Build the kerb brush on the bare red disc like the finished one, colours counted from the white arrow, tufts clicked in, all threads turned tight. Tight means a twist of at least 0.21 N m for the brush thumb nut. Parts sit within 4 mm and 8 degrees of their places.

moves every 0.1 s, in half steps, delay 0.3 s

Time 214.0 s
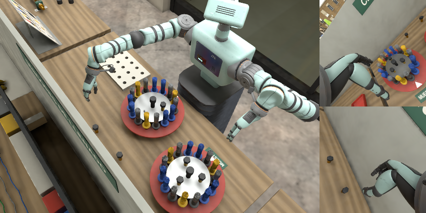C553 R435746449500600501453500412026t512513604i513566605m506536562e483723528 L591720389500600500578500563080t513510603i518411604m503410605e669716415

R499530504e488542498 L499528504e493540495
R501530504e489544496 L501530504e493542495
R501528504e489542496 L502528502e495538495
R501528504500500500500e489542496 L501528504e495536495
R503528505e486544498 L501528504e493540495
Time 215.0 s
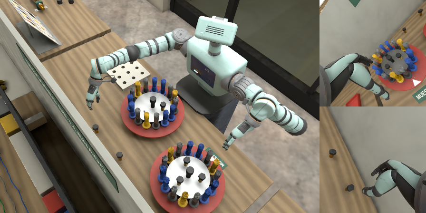C553 R435764449500600501453500412026t512513604i513566605m506536562e475752529 L591739389500600500578500563080t513510603i518411604m503410605e665742411

R505494507
hold
hold
R492522497
R485542491 L500498502
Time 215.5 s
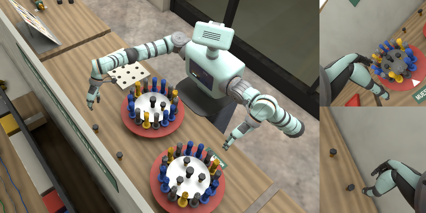C553 R436764449500600501453500412026t512513604i513566605m506536562e474753529 L592739390499600500578501563080t513510603i518411604m503410605e665744411

R484562489
R483576491498498502500
R485586491
R487588494
R492584499500500500500
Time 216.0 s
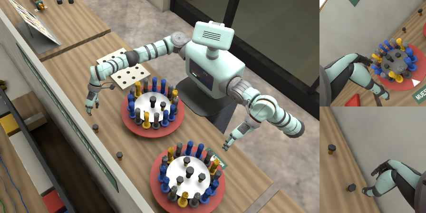C553 R432775447500600501453501412026t512513604i513566605m506536562e474757528 L591739389500600500578500563080t513510603i518411604m503410605e665744411

R498576500
R500558502
R499536504
R501516504
hold
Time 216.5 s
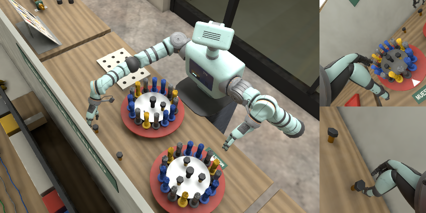C553 R430799445500600500454500411026t512513604i513566605m506536562e476770528 L591739389500600500578500563080t513510603i518411604m503410605e665744411

hold
hold
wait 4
R503516505
R503532507
R501532504
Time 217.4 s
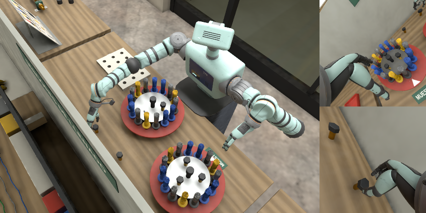C553 R430801445499600500454500411026t512513604i513566605m506536562e477771528 L591739389500600500578500563080t513510603i518411604m503410605e665744411

R501524504
R501512504
hold
hold
Rt500503500i500497500
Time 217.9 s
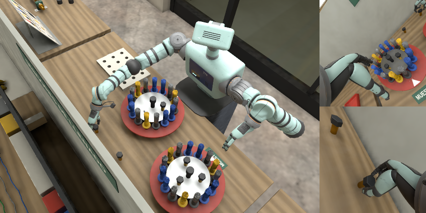C553 R430808445500600500454500411026t512513604i513566605m506536562e477775529 L591739389500600500578500563080t513510603i518411604m503410605e665744411

Rt500509500i500492500
Rt500503500i500496500
Rt501506499i501495499
Rt500501500i500499500
Rt500504500i500496500
Rt500501500i500499500
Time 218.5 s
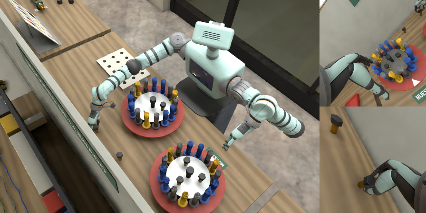C553 R430808445499600500454500411016t513519604i513560605m506536562e477775529 L591739389500600500578500563080t513510603i518411604m503410605e665744411

Rt501506499i501494499m500500499
Rt501511497i501489497m500500497
Rt501512497
Rt501513497i501487497m500500497
Rm500500497
hold
Ri502488497m500500497
R502494502
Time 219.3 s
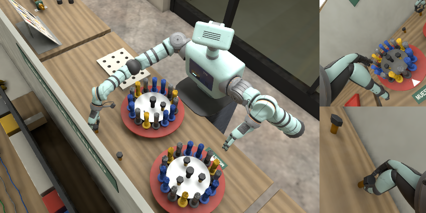C553 R430808445499600500454500411013t513521604i513558605m506536559e477775529 L591739389500600500578500563080t513510603i518411604m503410605e665744411

R502474502
R501448504498498498500m500500498
R507422505498488498500
R517404507500476500500
R532402514500470500500m500501499
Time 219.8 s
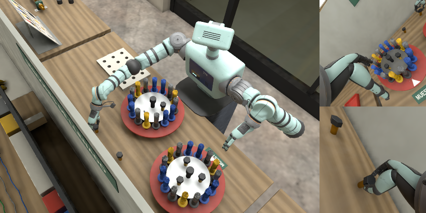C553 R430805445500600500454500411013t513521604i513558605m506536555e477772529 L591740389500600500578500563080t513510603i518411604m503410605e665744411

R547410521500470500500
R565422526500470500500
R576434530500468500500
R582444533500468498500
R585450533500468498500
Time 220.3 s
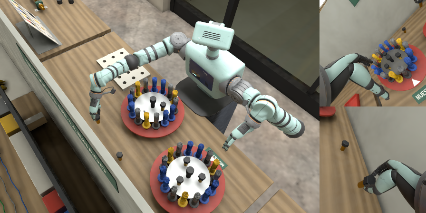C553 R437784447500600500473500404014t513521604i513558605m506537553e474765530 L591740389500600500578500563080t513510603i518411604m503410605e665744411

R587450534500470498500
R589450534500470498500
R590452532502468498500
R588452532502468498500
R588452532501468496500
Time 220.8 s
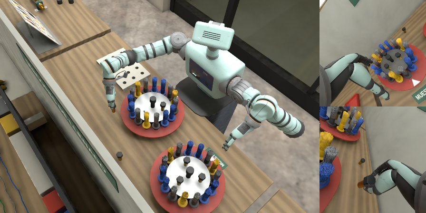C553 R461767456499600499504499400014t513521604i513558605m506537553e471763539 L591740389500600500578500563080t513510603i518411604m503410605e665744411

R587456534501468496500
R584472533500470498500
R578494530500474498500
R559532523500474498500
R538568515500472498500e506564499
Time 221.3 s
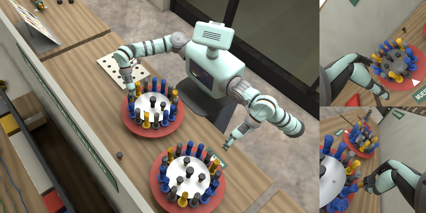C553 R482756463499600500531500405014t513521604i513558605m506537553e469757542 L591740389500600500578500563080t513510603i518411604m503410605e665744411

R519586507503472496500e513580496
R505584505502474498500
R501564504500480500500
R502540502500486500500
R502518502
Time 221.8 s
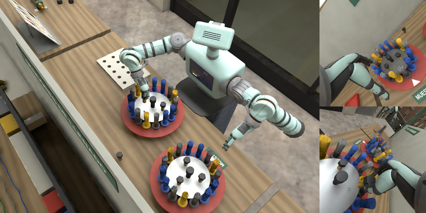C553 R496770468500600500556500417014t513521604i513558605m506537553e471772543 L591739389500600500578500563080t513510603i518411604m503410605e665744411

R502504502500498500500
hold
R499496504
R499498504
R500510502
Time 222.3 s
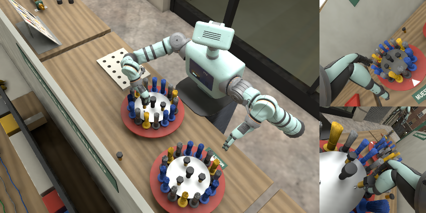C553 R496779468500600500563500423014t513521604i513558605m506537553e472776543 L591740389500600500578500563080t513510603i518411604m503410605e665744411

R500520502
R500520502
R499514504
hold
hold
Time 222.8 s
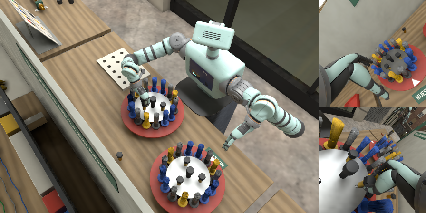C553 R496783468500600500563500423014t513521604i513558605m506537553e473779544 L591740389500600500578500563080t513510603i518411604m503410605e665744411

R502496502
hold
hold
R500500502
R502504502
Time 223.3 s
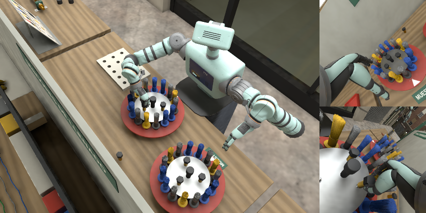C553 R496784468500600500563500422014t513521604i513558605m506537553e473780544 L591739389500600500578500563080t513510603i518411604m503410605e665744411

R502508502
R501510504e507516497
R502510502
R502508502
hold
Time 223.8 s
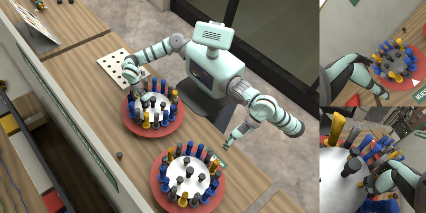C553 R496785468500600500563500422014t513521604i513558605m506537553e474781544 L591740389500600500578500563080t513510603i518411604m503410605e665744411

Rt500514496
hold
hold
Re497494504
Re488478512
Re482466519
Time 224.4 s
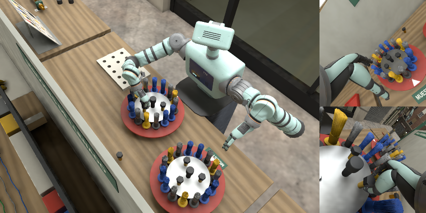C553 R496787468500600500563500422014t513520604i513557605m506537553e475783544 L591739389500600500578500563080t513510603i518411604m503410605e665744411

Re485468516
R500498500
hold
hold
R500496502t500511498i501491498
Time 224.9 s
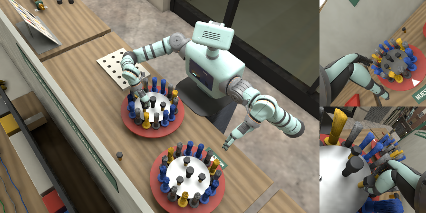C553 R496787468500600500563500422014t513520604i513557605m506537553e471777548 L591739389500600500578500563080t513510603i518411604m503410605e665744411

R501496504t500504499i501497499
R512496512t500499500i500501500
R517496519t500499500i500501500
R492496523t501499500
R463496516
R460498483
R474502453i500489499
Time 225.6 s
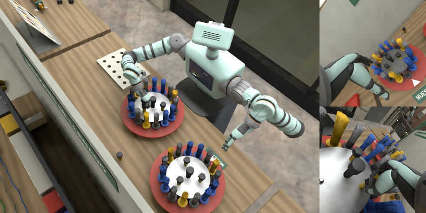C553 R498787469500600500563500422017t512519604i513559605m506537553e471777550 L591740389500600500578500563080t513510603i518411604m503410605e665744411

R515502460i500488498
R554498491i500496499m500500502
R551494533i500501500m500500505
R530494560t507505500i500503501m500499505
R487494549t511510501i500503501
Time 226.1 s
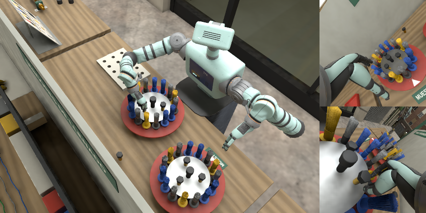C553 R494787464501600501563500423017t512518604i513558605m506537553e472776545 L591740389500600500578500563080t513510603i518411604m503410605e665744411

R449496515t505506500m500500502
R448500471t501501500m500500503e505502474
R470502442t499499500e510502445
R512502457i499491499e510502457
R552498491
